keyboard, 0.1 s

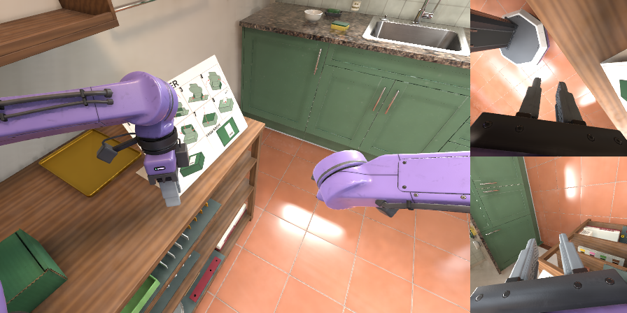R 229 427 335, 31 74 60, -34 67 -66, 36. L -132 406 279, 3 98 -19, -18 19 97, 26. Base. Head 12 46. Camera 601, 0 72 69, 100 0 0

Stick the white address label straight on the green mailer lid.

R> w1 L> w1 B 4 0 0.4
